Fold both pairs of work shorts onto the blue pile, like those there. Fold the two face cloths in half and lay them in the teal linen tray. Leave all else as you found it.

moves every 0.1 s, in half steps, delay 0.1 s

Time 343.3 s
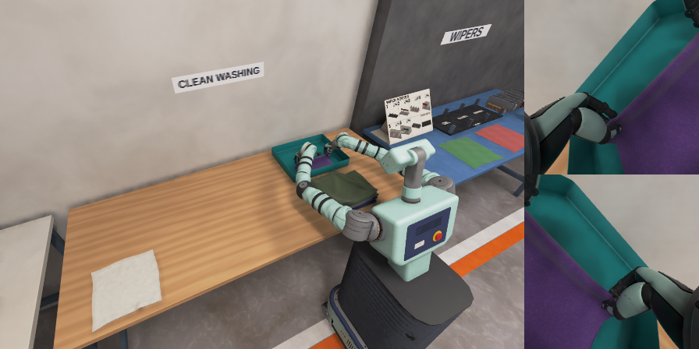C541 R601756590499600501459499591001t512535603i514549605m503548604e675720529 L554756569499600501540501408000t515463602i520452605m503454604e549719473

R496506508 L495504509499500498500
R500498500500500500500 L500498500
hold
hold
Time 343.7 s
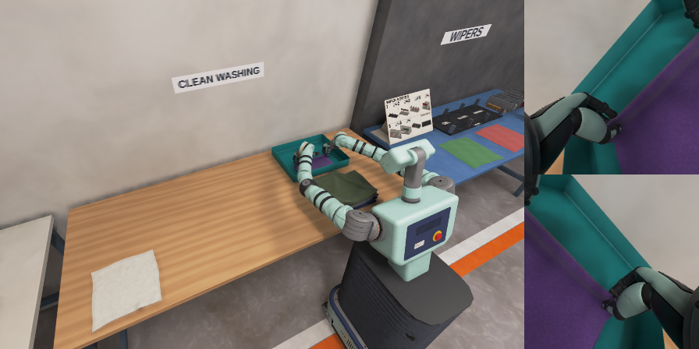C541 R599757592500600500459500591001t512535603i514549605m503548604e670719528 L553757571500600500540499408000t515463602i520452605m503454604e553719476

hold
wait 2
R502496496 L500494497
hold
hold
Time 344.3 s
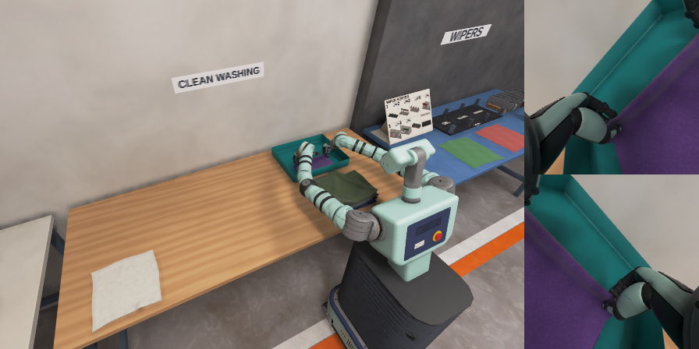C541 R599757592500600500459500591001t512535603i514549605m503548604e670719528 L552757572500600500540500408000t515463602i520452605m503454604e553719476

hold
R502496499503500500500 L500498497501500502500
R498496501504500502500t504521490i503483493 L498498501504500502500t501482491i497516493m501505497
R500496503504500502500t503515494i503486495m500496498 L498496501504500502500t499495498i497507497m501501500
R500498503504500502500t500502499i501496499m500501500 L498496501504500502500t498506501i497500499m501497501
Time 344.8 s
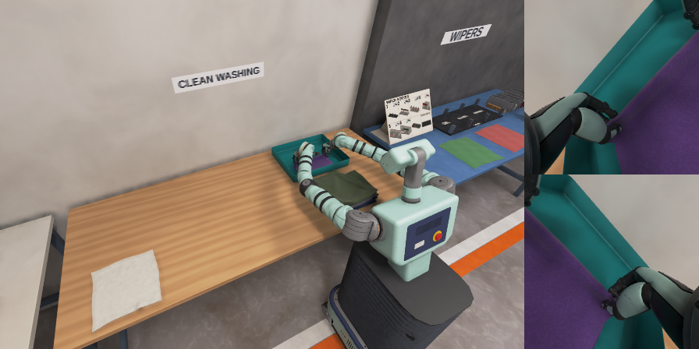C541 R599757593499600502459498591001t514535603i518549605m503548604e670719528 L552757572499600502540502408000t515463603i522452605m503453604e553719476

R500498503504500502500t498492501i499503500m500504501 L500496503504500502500t497511502i497496500m500494501
R500496503504500502500t498492501i499502500 L500498503504498502500i498498500m500495501
R500494503504500502500t499488502i500506500m500507501 L498496504507498502500t498513501i498493500m500493500
R500494503504500502500t499493501i500503500m500503500 L498494504t500504500i499497500m500498500
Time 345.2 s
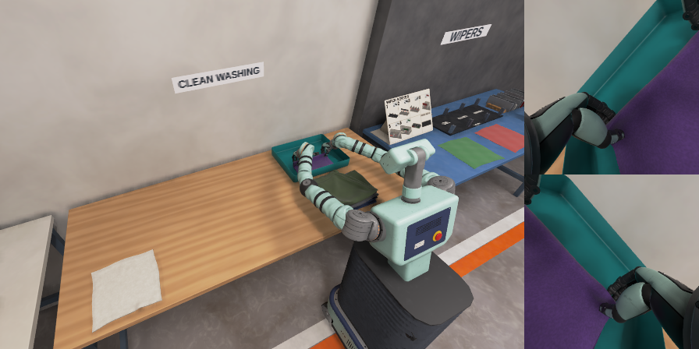C541 R598757595498600505459495591010t513529604i518552605m503552605e670719527 L551757574498600505541505409012t513473604i518448605m503448605e554719476

R498494504505500503500t500493500i500506500m500505500 L498494504504502502500t500505500i500495500m500495500
R499494506505500503500t500499500i500502500m500501500 L498494504505502503500t501501500i501498500m500498500
R501492504504500502500t500495500i500505500m500505500 L497492503505500503500t500505500i501495500m500494500
R500486503504500502500t500498500i500502500m500503500 L498486504t500502500i500498500m500498500
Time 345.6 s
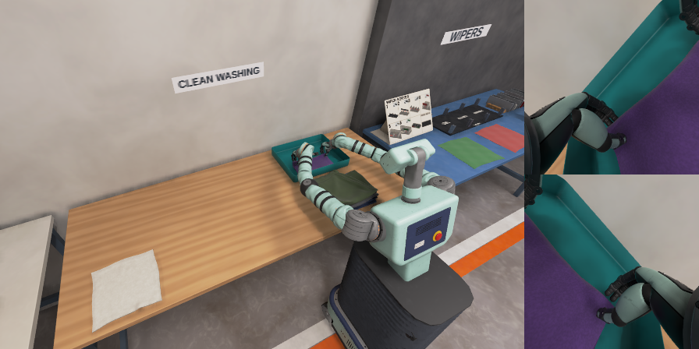C541 R597757597496600508460491591022t512522605i518557605m503556605e669719527 L550757576496600508540509409022t513478604i517443605m503443605e554719476

R498480501507500502500t500494500i500506500m500506500 L498480501504500502500t500506500i500494500m500494500
R500474500507500502500t500498500i500502500m500502500 L500474500507500502500t500502500i500498500m500498500
R502466496505500503500t500494500i500506500m500506500 L502466496507500502500t500506500i500494500m500494500
R504458492505500503500t500498500i500502500m500502500 L504460492507500502500t500502500i500498500m500498500
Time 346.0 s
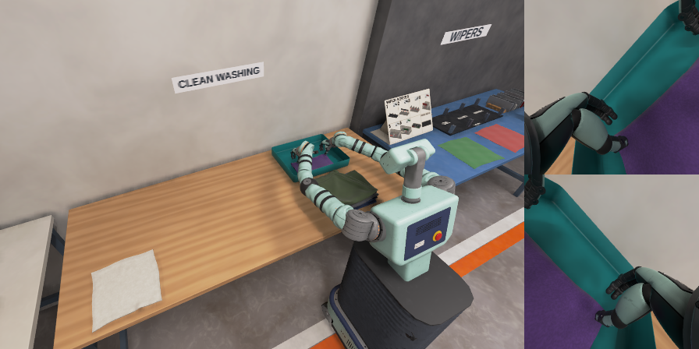C541 R597752598494599513460486590033t512517605i518562605m503562605e670718528 L550751577495599513540514409033t512483604i518438605m503438605e553717476

R507452486505500503500t500494500i500505500m500505500 L506452485505500503500t500506500i500494500m500495500
R510444481507500502500t500498500i500501500m500501500e520482509 L509444480505500503500t500502500i500498500m500498500e480480491
R511440475t500495500i500505500m500505500 L511440475507500502500t500505500i500495500m500495500
R513436471504500502500t501498500i500502500m500502500 L511436473506500501500t500502500i500498500m500498500
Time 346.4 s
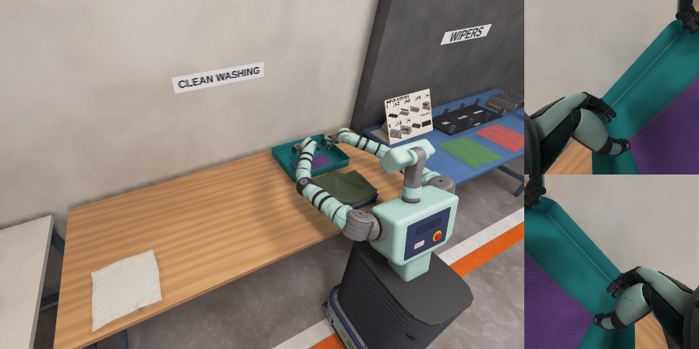C541 R598740595493598517460481590041t512512605i518566605m503566605e676714530 L551740574492598518539519410042t512488604i518433605m503433605e547714473

R513436471505500503500t501495500i500505500m500505500 L510436471504500502500t500505500i500496500m500496500
R511436473504500502500t500498500i500502500m500502500 L513436471504500502500t501502500i500498500m500498500
R511436473504500502500t500495500i500505500m500504500 L514436473504500502500t501505500i500496500m500496500
R511440473504500502500i500503500 L511440475504500502500
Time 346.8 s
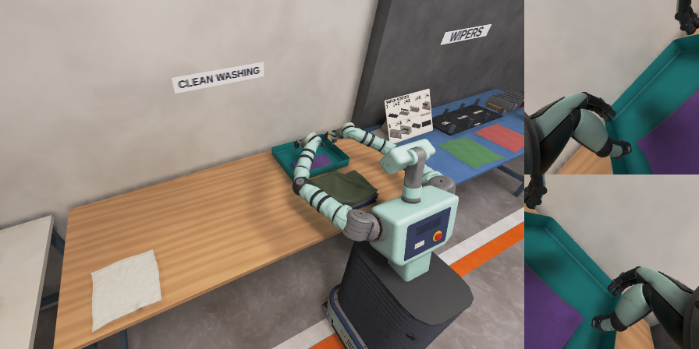C541 R600728590491597521461477589048t513509605i518570605m503570605e680711531 L553728569491597521539523411048t513491604i518430605m503430605e544711470

R509462482 L507462484t500503500
L504486492
hold
hold
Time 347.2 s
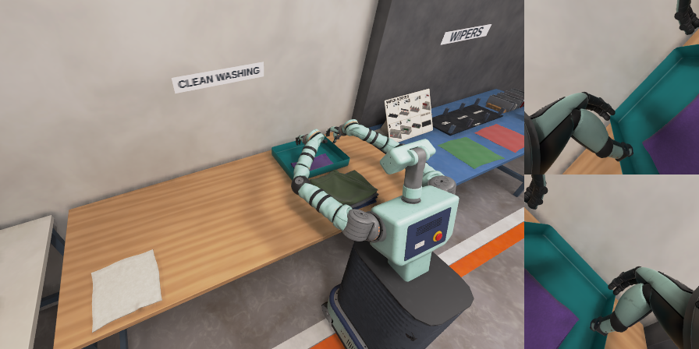C541 R602722587490597522461476589054t513506605i518572605m503572605e682709532 L555722567490597522539524411054t513494605i518428605m503428605e542708469

L500496497
hold
hold
L500496497
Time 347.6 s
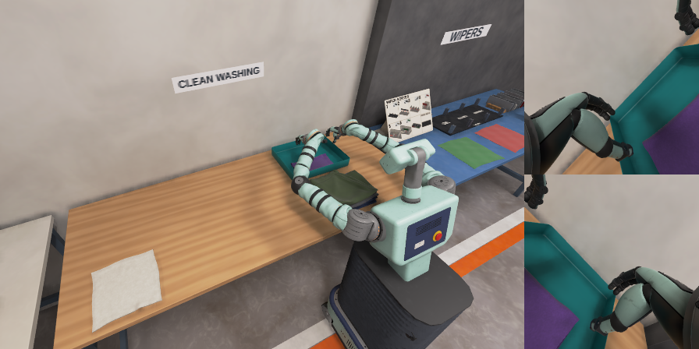C541 R602722587490597522461476589054t513506605i518572605m503572605e682709532 L554722567490597522539524411054t513494605i518428605m503428605e542708469

hold
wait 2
B500501500
B500504501
B499509501
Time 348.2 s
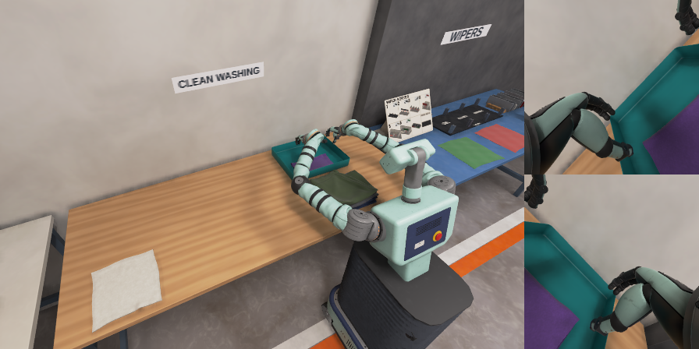C541 R601722587490597522461476589054t513506605i518572605m503572605e682709532 L554722567490597522539524411054t513494605i518428605m503428605e542707469

B498513501
B498518502
B498522503
B497526503
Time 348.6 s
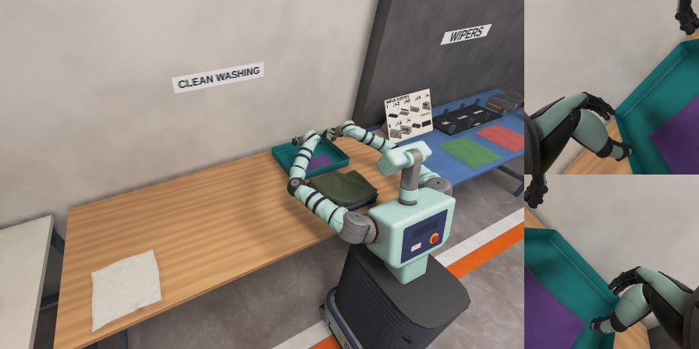C541 R593722583490597522460476588054t513506605i518572605m503572605e674709528 L546722562490597522540524411054t513494605i518428605m503428605e534707464

B496531504
B496535505
B496539505
B495543505
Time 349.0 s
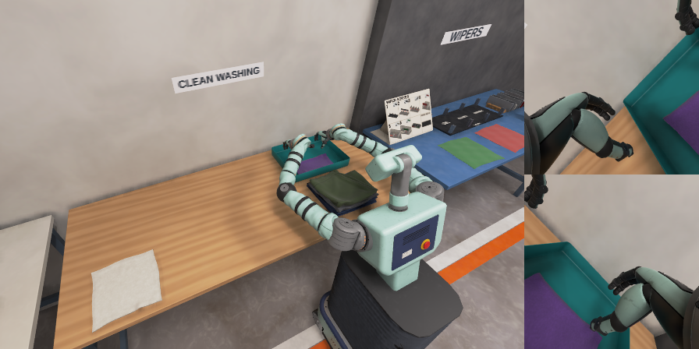C541 R578722574490597522459476588054t513506605i518572605m503572605e659709520 L531722552490597522541524412054t513494605i518428605m503428605e520707455

B494546505
B494549506
B494553507
R499496496 B494556507
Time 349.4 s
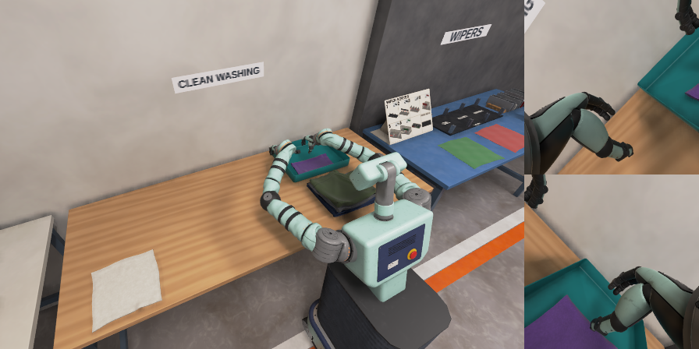C541 R559722563489597522457476587054t513506605i518572605m503572605e644709512 L512722541489597522542524413054t513494605i518428605m503428605e506707445

B493559507
B492562508
B492563508
B492565508
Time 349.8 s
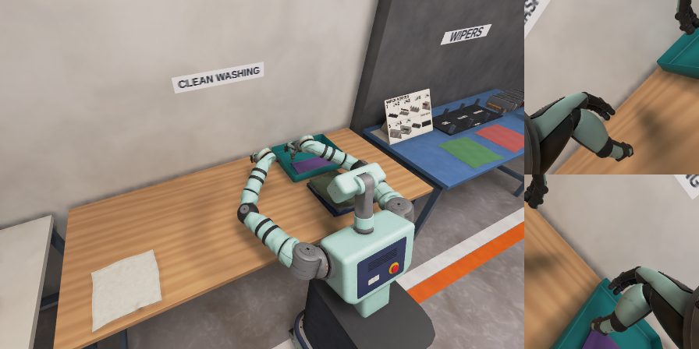C541 R532722547489597521455476586054t513506605i518572605m503572605e618709498 L486722523489597521544524414054t513494605i518428605m503428605e482708428

B492568508
B492570508
B492570509
B492571509
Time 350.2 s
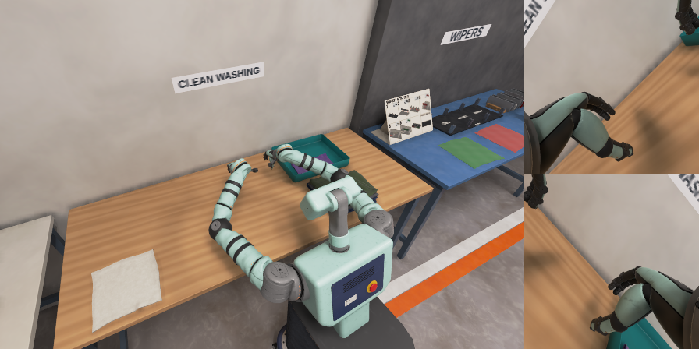C541 R502722528489597521453476585054t513506605i518572605m503572605e590709482 L457722503488597521546524415054t513494605i518428605m503428605e456708408

B491572509
B491573509
B491573509
B491573509
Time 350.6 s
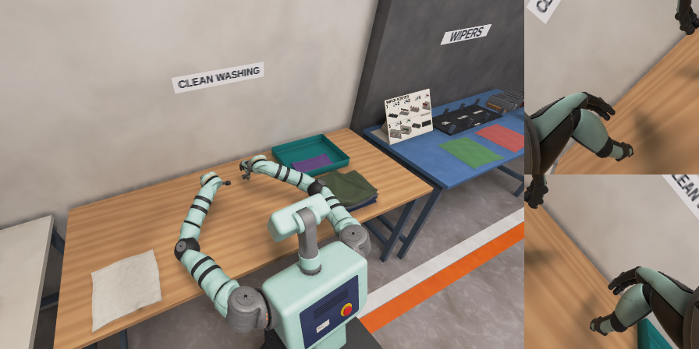C541 R471722507488597521451476584054t513506605i518572605m503572605e560709463 L426722481488597521549524416054t513494605i518428605m503428605e428708385

B492572509
L503496497 B492571509
B491571509
B492569508
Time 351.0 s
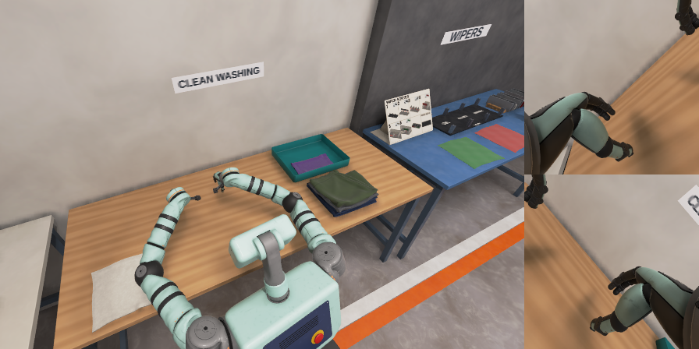C541 R436722482487597520448476582054t513506605i518572605m503572605e524709439 L392722455487597520551524418054t513494605i518428605m503428605e394708356

B492568508
B492566508
B492564508
B493562508
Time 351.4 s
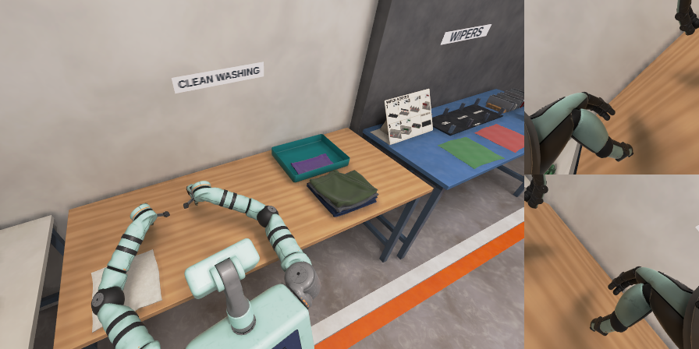C541 R412722463487597520447476581054t513506605i518572605m503572605e504709425 L369722435487597520553524419054t513494605i518428605m503428605e376707340

B493559507
B493556507
B494553507
B494550506
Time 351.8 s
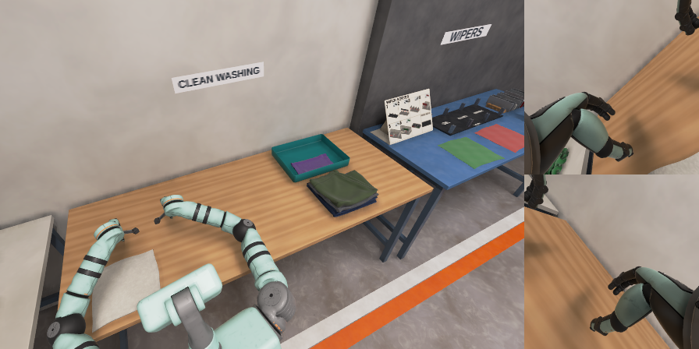C541 R388722444487597520445476580054t513506605i518572605m503572605e480709407 L346722415486597520555524420054t513494605i518428605m503428605e354708320

B494547505
B495543505
B496539505
B496535505
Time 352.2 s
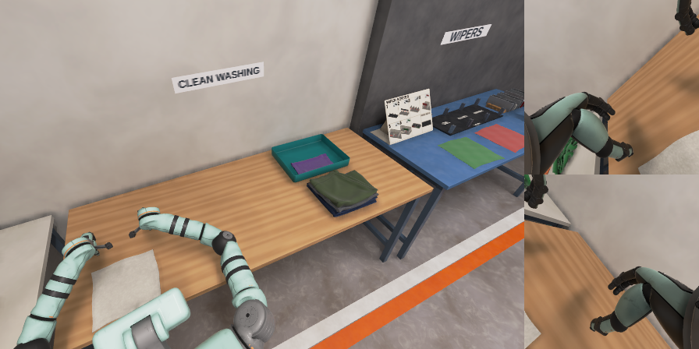C541 R370722429486597520443476579054t513506605i518572605m503572605e462709393 L328722399486597520556524421054t513494605i518428605m503428605e338707303

B496531504
B497528503
B498523503
B498518502
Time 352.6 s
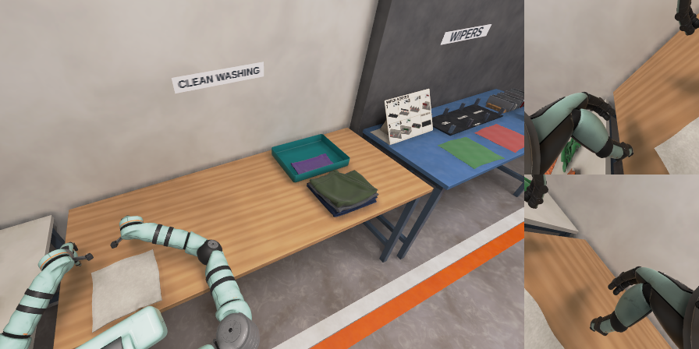C541 R358722419486597520442476578054t513506605i518572605m503572605e450709383 L316722389486597520557524422054t513494605i518428605m503428605e327707292

B498514502
B499510501
hold
hold
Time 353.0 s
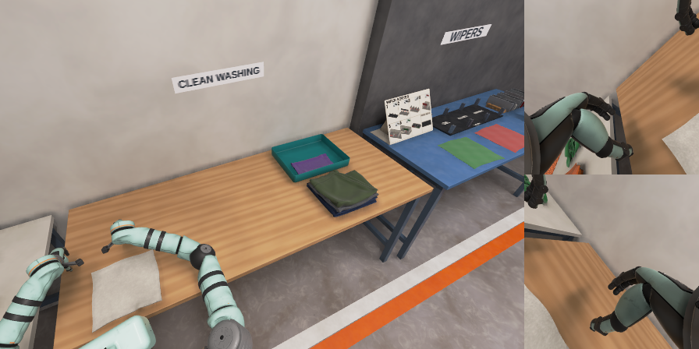C541 R353722415486597520442476578054t513506605i518572605m503572605e444709379 L312722384486597520558524422054t513494605i518428605m503428605e322707287

hold
hold
hold
hold
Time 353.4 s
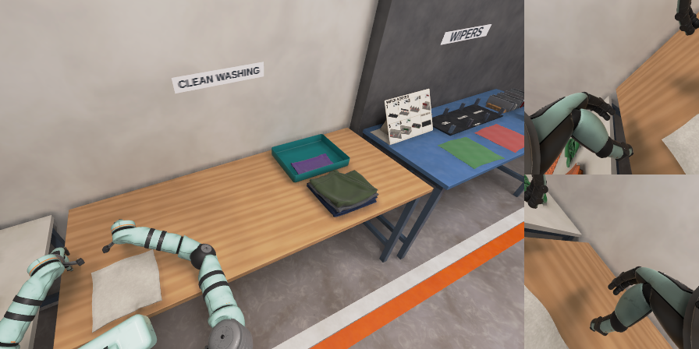C541 R353722415486597519442476578054t513506605i518572605m503572605e444709379 L312722385486597519558524422054t513494605i518428605m503428605e321707287

R523506481495506497500 L518506488495504497500
R546516465491510495500 L538516480491510495500
R555518460489510493500 L546520478489512493500
R554518458488512492500 L546520478490512490500
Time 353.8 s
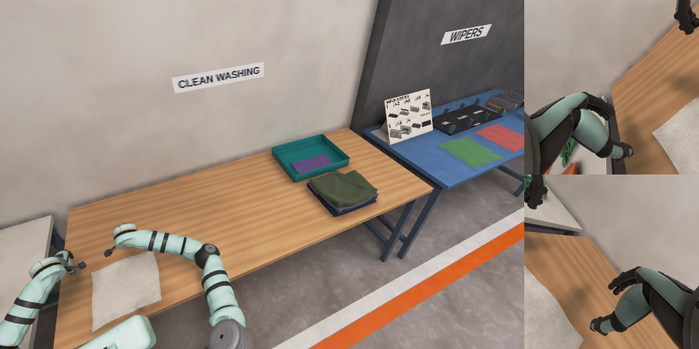C541 R360725410489598516445481581054t513506605i518573605m503572605e447711380 L317725382489598516554519418054t513494605i518428605m503428605e321709286

R549522459488512492500 L541522477488510492500
R545528458488510492500 L535528474488510492500
R538536458488510492500 L530538473488508492500
R532546461488508492500 L526546471489508493500
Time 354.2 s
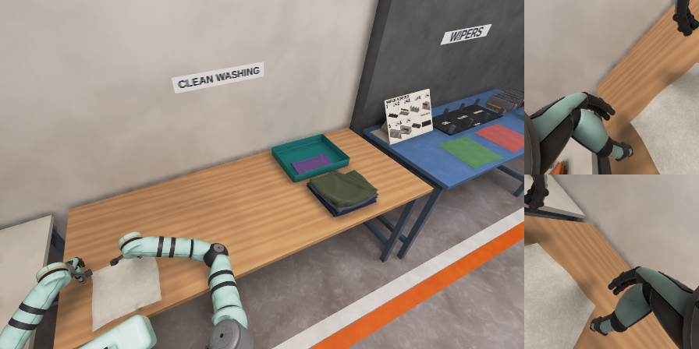C541 R370731402495600509452490587054t513506605i518573605m503572605e454713383 L326731377496600508549509413054t513494605i518428605m503427605e320711284

R528552459486506493500 L523552471491508495500
R522552461488506495500 L518552472489506496500
R514532476 L512530483
R505508491497502497500
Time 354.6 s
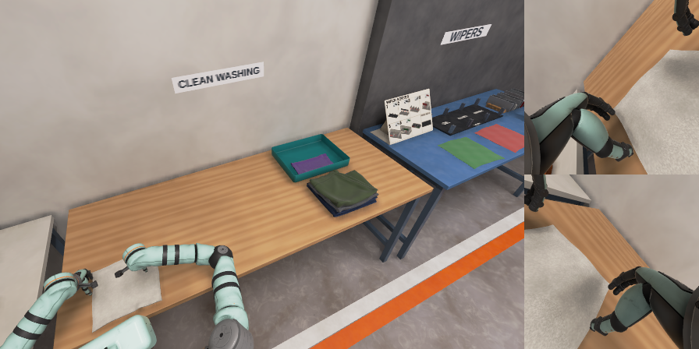C541 R376743393500600501455499590054t513506605i518573605m503572605e458717383 L330743371499600501544501410054t513494605i518428605m503428605e318717281

L500498497499500498500
R500496497500500500500
hold
hold
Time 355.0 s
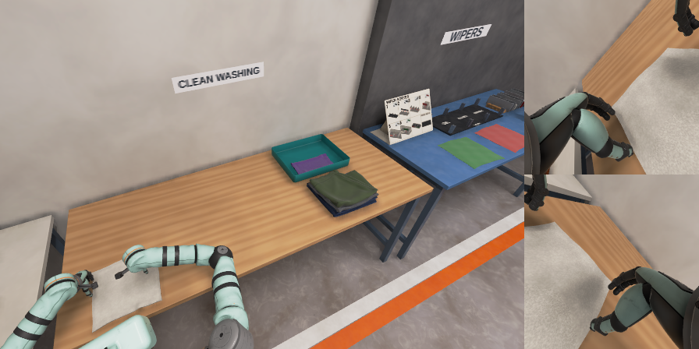C541 R376743393500600500456500590054t513506605i518573605m503572605e458718383 L330743371500600500544500410054t513494605i518428605m503428605e318717280

hold
L502496499
L503498500
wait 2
L500496497
hold
R502510499 L502510499
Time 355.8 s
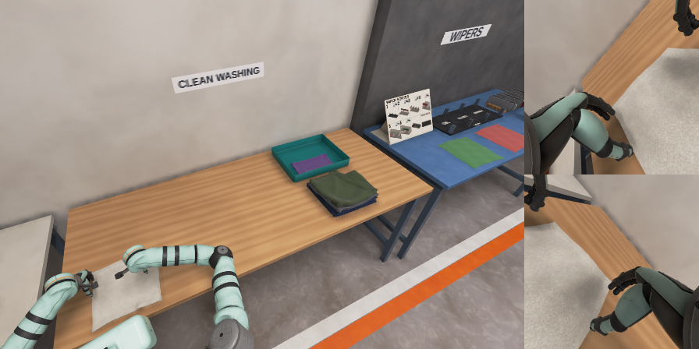C541 R376743393500600500456500590054t513506605i518573605m503572605e458718383 L330744371500600500544500410054t513494605i518428605m503428605e318717281

R506536501 L506536501
R507554502 L507554502
R505560503 L506558501
R504550502 L504550499
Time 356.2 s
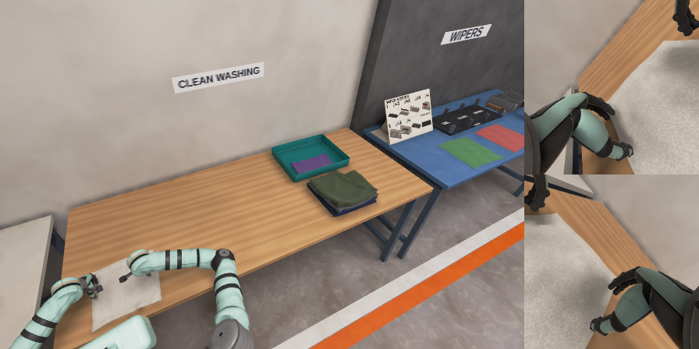C541 R376752394500600500456500590054t513506605i518573605m503572605e460722383 L331753371500600500544500410054t513494605i518428605m503428605e319722280

R503532497 L503532497
R503520497 L503520497
R502518496 L503518497
R500512497 L502512499
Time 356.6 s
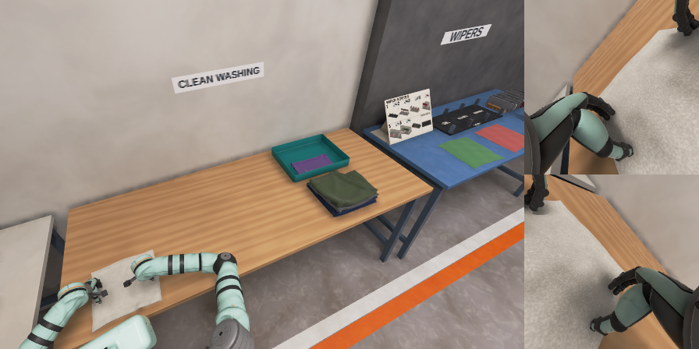C541 R377760394500600500456500590054t513506605i518573605m503572605e461727382 L332761371500600500544500410054t513494605i518428605m503428605e319726280

R502504499
R502500499 L500500497
Rm500501500
Rt500504500i500497500m500499500 Lt500496500i500503500m500501500
Rt501514499i500491499m500495499 Lt500487500i500508500m500504500
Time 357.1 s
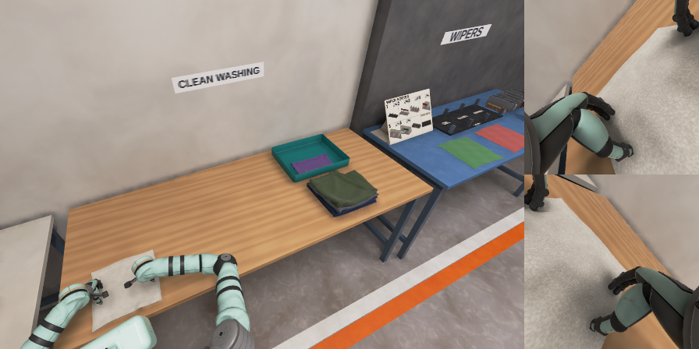C541 R377761394500600500456500590054t513506605i518572605m503573605e461728381 L332762371500600500544500410054t513494604i518427605m503427605e320727279

Rt501523497i500486499m500492499 Lt501478497i500514499m500507499
Rt501522496i500486498m500491499 Lt501480497i500513499m500508499
Rt501513498i500490499m500492500 Lt501486497i500511498m500509499
Rt500503500m500494500 Lt500496499i500506499m500507500
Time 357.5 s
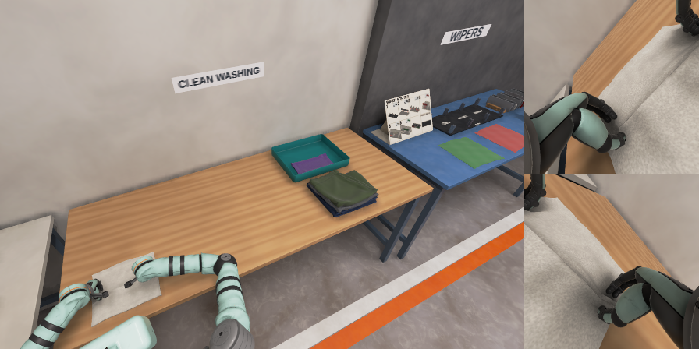C541 R377762394500600500456500590019t514528602i518558604m503563604e461729381 L332762372500600500544500410023t514474602i518441604m503436604e320728279

Rt499498501i500498500 Lt500500501i500503500m500504501
Rt499492502i500504501m500501501 Lt499506502i500498501m500499501
Rt499487502i500509501m500505501 Lt499512502i500494501m500495501
Rt499486502i500509501m500506501 Lt499512502i500492501m500495501
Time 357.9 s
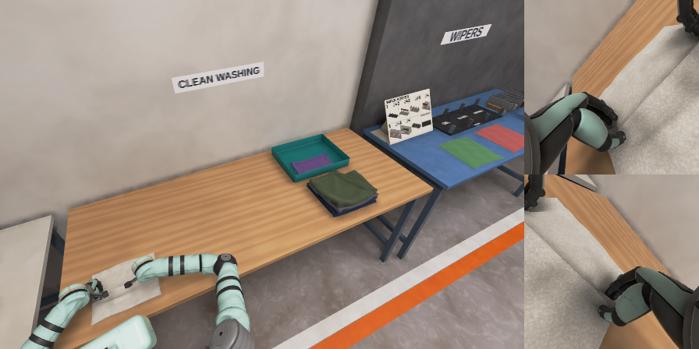C541 R377762394500600500456500590022t513524603i518558604m503560604e461729381 L332762371500600500544500410024t513476604i518441605m503439605e319728279

Rt500488501i500508501m500506501 Lt499511501i500493501m500495501
Rt500491501i500506501m500505501 Lt500508500i500494500m500496500
Rt500494500m500504501 Lt500506500
Rt500496500 Lm500497500
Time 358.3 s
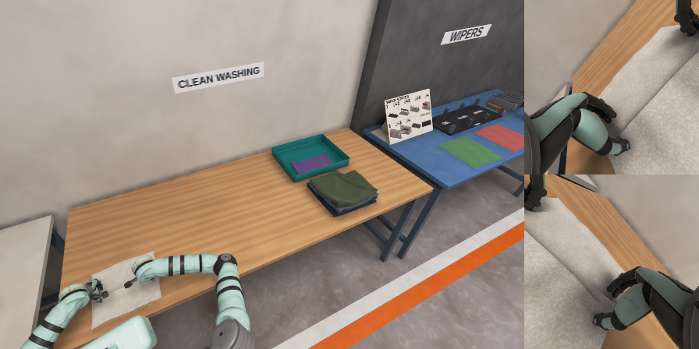C541 R377761394500600500456500590042t513511605i518567606m503566605e461729381 L332762371500600500544500410042t512488605i518434605m503434605e319727279

Rt500505500i500498500m500499500 Lt500495500i500502500m500500501
Rt501516498i500492499m500496499 Lt501484498i500509499m500504500
Rt502526494i499485497m500492498 Lt502474494i500516497m500508498
Rt502529491i499482496m500490498 Lt503472491i499518496m500510497
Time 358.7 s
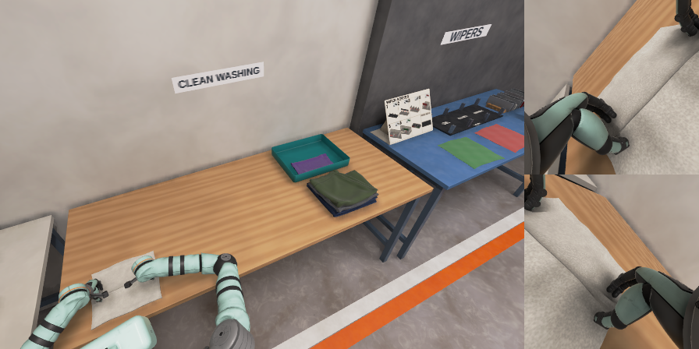C541 R377761394500600500456500590032t513519604i518563605m503564605e461728381 L332762371500600500544500410031t513481604i518438605m503435605e319728279

Rt502520493i500486496m500491498 Lt502481494i499513497m500509499
Rt500505499i500495499m500495500 Lt500495499i500505499
Rt500501501i500497500 Lt500499501i500502500m500502501
Rt499494503i500500501m500500501 Lt499506502i500499501m500499501
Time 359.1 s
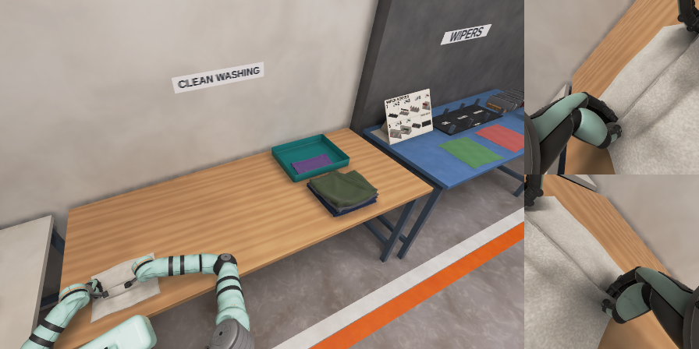C541 R377762394500600500456500590006t514535600i517553603m503556604e461729381 L332762371500600500544500410006t514465600i517448603m503445604e319728279

Rt498485505i500504502m500501502 Lt499511504i500497502
Rt498484504i501505502m500502502 Lt499512503i501496501m500499501
Rt499496502i500503501m500502501 Lt499505502m500498501
Rt500507499i500498500m500499500 Lt500496499i500501500m500501500
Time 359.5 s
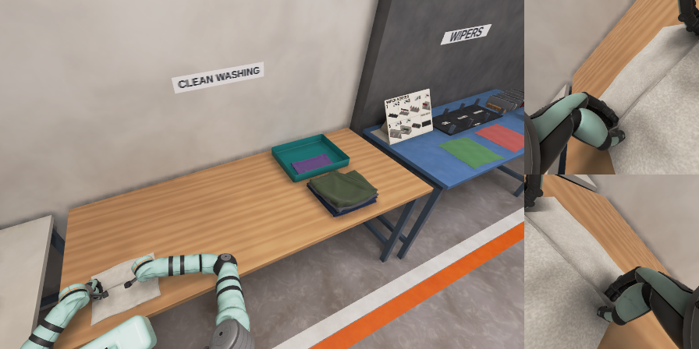C541 R377761394500600500456500590021t512522605i518556605m503557605e461728381 L332762371500600500544500410018t513475604i518444604m503444605e319727279

Rt501512497i500495498m500498499 Lt501488497i500506499m500503499
Rt501508498i500496499 Lt502483494i499510497m500505498
Rt501509497i500494498m500497499 Lt502479491i499514495m500507498
Rt501513495i500491497m500495498 Lt502481491i499513495m500507498
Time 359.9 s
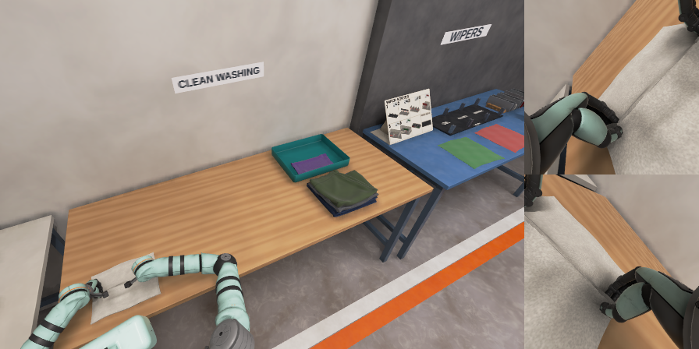C541 R377762394500600500456500590010t513531603i518553604m503555604e461729381 L332762372500600500544500410005t514466602i517449603m503447603e319728279

Rt502517493i499489496m500494498
Lt502483492i500512496
Rt502519490i499487495m501494498 Lt502481491i500514495m501505498
Rt503521490i500485495m501493498 Lt503480490m501506498
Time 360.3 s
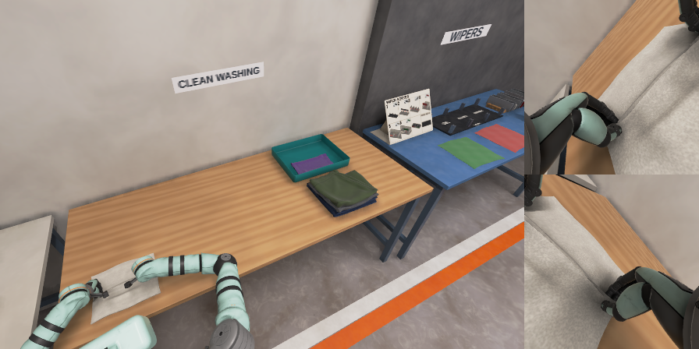C541 R377762394500600500456500590004t513535602i517551604m504552603e461729381 L332762371500600500544500410003t513465602i517450604m504449603e319728279

Li500515494
Rt503521489i500485494 Lt503479490m500507498
Rt502522488i499484493m500493497 Li500516494
hold
Lt503478489m500507497
Li501517493m500508497
Rm500493497
Rt502523488
